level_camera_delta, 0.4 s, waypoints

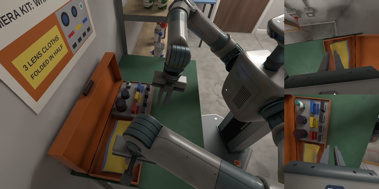R 82 554 419, -13 99 1, 98 12 -17, 19. L -47 560 160, -17 98 5, -97 -17 16, 18. Base. Camera 1503, -1 76 65, 100 2 0

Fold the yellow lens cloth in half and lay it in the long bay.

R653499580500500490500 L500500500 B500500500
